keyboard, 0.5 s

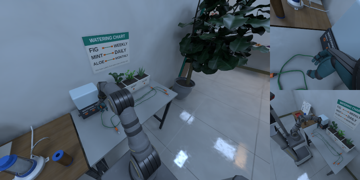R -241 581 453, 41 89 -20, -89 43 11, 28, tips 13 19 104, 18 60 105, 3 59 105. Base. Camera 688, 0 63 77, 100 0 0

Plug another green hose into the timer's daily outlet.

> d34 f5 s38 i9 e50 l17
